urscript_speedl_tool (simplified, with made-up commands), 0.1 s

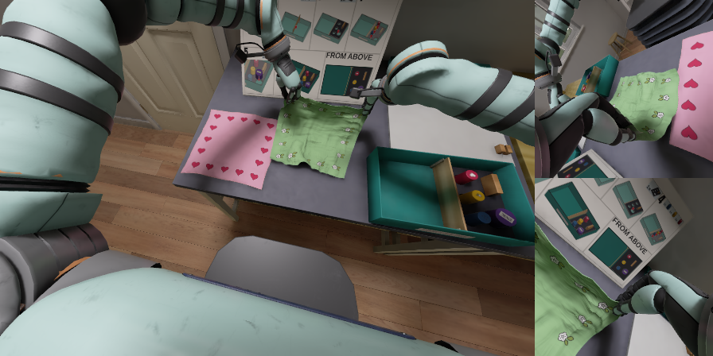R 251 386 368, 0 100 1, 31 -1 95, 0, tips 12 36 106, 18 43 106, 3 39 106. L 42 384 416, 5 99 13, -68 -6 73, 0, tips 11 -31 105, 16 -42 105, 3 -39 106. Base. Head 13 54. Camera 490, -4 91 40, 100 5 0

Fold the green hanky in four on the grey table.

right: speedl(in_tool([0.007, 0.084, 0.055, 0.00, 0.00, 0.00]), a=5)
right: rq_move(255)
right: set_thumb([0.000, 0.000, 0.000])
right: set_index([0.000, 0.000, 0.000])
right: set_middle([0.000, 0.000, 0.000])
left: speedl(in_tool([-0.060, 0.045, 0.071, -0.08, -0.13, 0.01]), a=5)
left: rq_move(254)
left: set_thumb([0.000, 0.000, 0.000])
left: set_index([0.000, 0.000, 0.000])
left: set_middle([0.000, 0.000, 0.000])
set_base([0.000, 0.000, 0.00])
set_head([0.00, 0.00])
